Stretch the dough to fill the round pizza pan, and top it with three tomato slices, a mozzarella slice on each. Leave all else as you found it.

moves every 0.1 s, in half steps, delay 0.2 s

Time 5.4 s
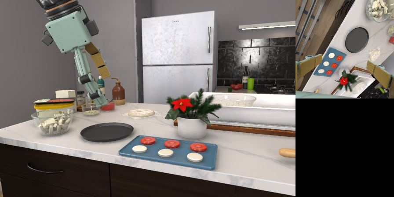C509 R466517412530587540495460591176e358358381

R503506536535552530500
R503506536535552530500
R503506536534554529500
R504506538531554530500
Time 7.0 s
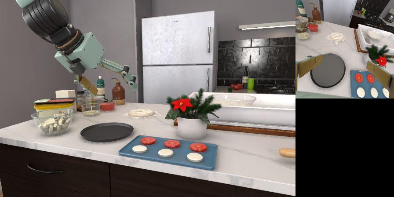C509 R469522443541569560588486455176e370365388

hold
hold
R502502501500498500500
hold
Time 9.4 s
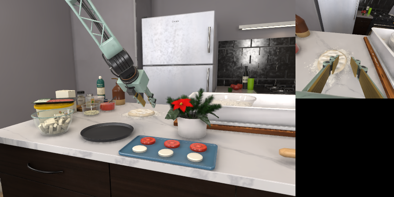C509 R501550519533566568589501455051e403403433

R500500500
hold
hold
hold
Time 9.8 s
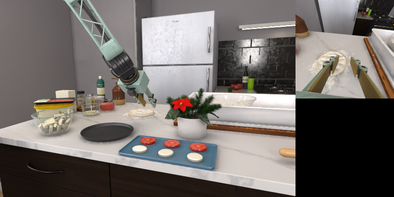C509 R501550521534564569590500456051e404404434

R503500499
hold
hold
hold
R507518514
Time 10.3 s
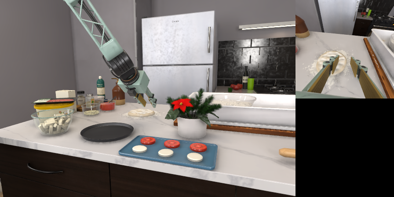C509 R502550521534564569590500456051e404404433

R513536527
R515548528
R508540516
R504534506
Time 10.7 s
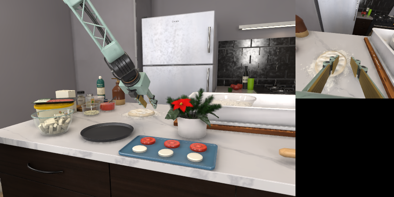C509 R503554523534565569590500456051e406407436

R501534503
R500522500
hold
R500508500498500499493
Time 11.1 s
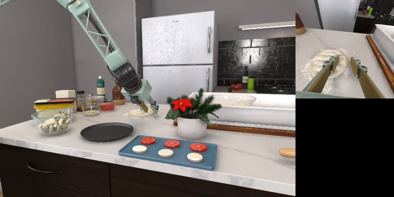C509 R504561526534564569590501456051e410413438

hold
hold
hold
R500508500498502499491
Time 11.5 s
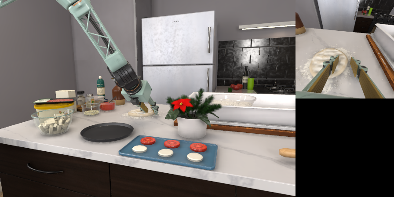C509 R504561526533564569590501456049e410414438

hold
hold
hold
R503506499499500497492
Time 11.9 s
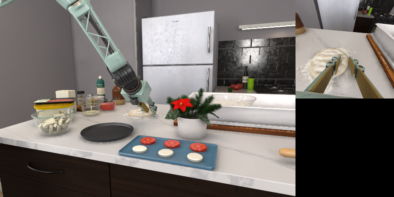C509 R504561526534564569589501455036e410414438

hold
hold
R503506497
R503506497498500499490
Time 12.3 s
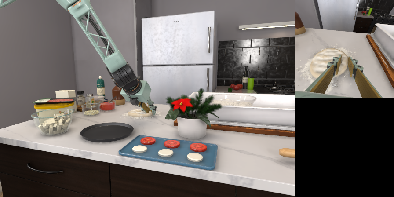C509 R504562526534563569590501455029e410414438

hold
R503506499
hold
R503506499498500499492
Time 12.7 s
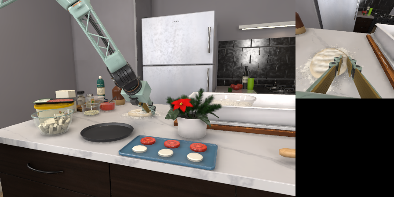C509 R504562526534564569590501456021e410414438

hold
hold
hold
R503506497498502499493
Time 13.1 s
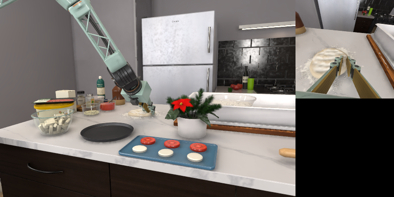C509 R504562526533564569590501456016e410414438

hold
hold
hold
R501506498498500499496
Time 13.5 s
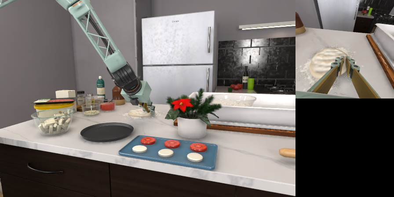C509 R504562526534564569590501455011e410414438

hold
hold
hold
R503506497498500499497
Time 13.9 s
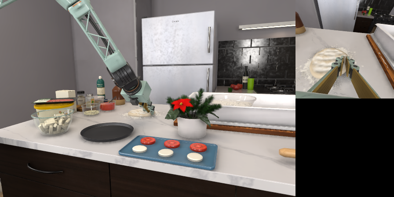C509 R504562526534564569590500456009e410414438

hold
hold
hold
R495478502
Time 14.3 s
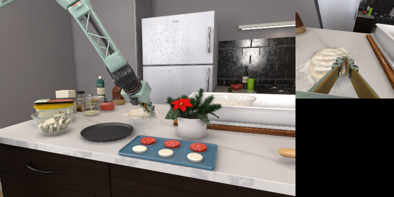C509 R504562526534564569590500456006e410414438

R489448506498502499508
R485426509
R484424508497500501500
R482426508
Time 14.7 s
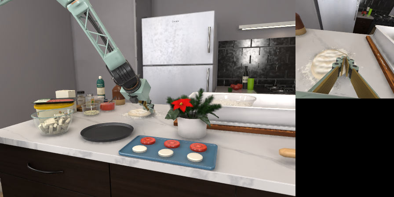C509 R503557526535563569589500455005e408410438

R479422504
R473420502
R468418500
R466414494
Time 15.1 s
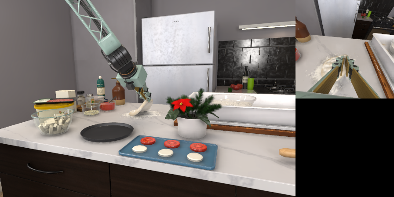C509 R499542528535564568589499455006e399399437

R464416492
R464416492
R468422493
R478450495
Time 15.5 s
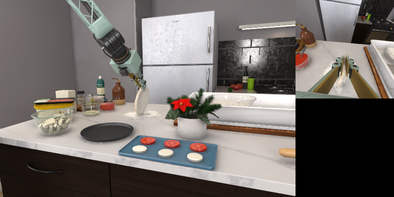C509 R492524527535564568589499455006e388387433

hold
R501500503
hold
hold
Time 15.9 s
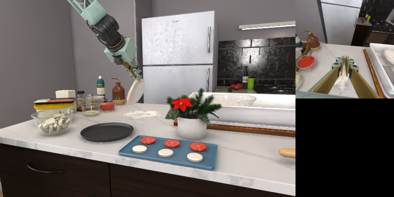C509 R488514526535565568589499455006e380380430

hold
hold
R475498462500502500500
R449498423500504500500
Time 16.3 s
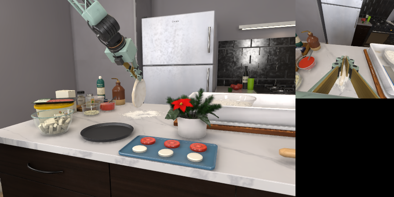C509 R488514526534565568589500455006e380380430

R433494401502506501500
R433502405498504504500
R433506410496502505500
R433500405496502505500
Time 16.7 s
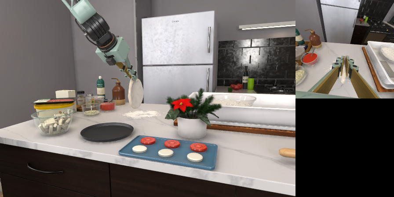C509 R480513514538563568588499452006e375373423

R434500408496502505500
R436504409496504505500
R434500408496504505500
R434502408496504505500
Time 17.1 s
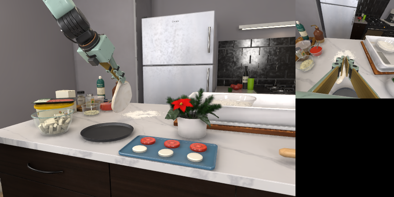C509 R468514497539564566586499450006e366366413

R434502408496502505500
R435504411497502503500
R446522426497502503500
R462546445497502503500
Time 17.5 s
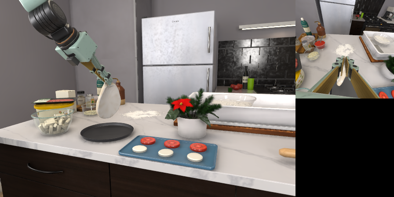C509 R453514475541565564584500446006e357359404

R484564470
R501568483498500504500
R522564483
R541560474
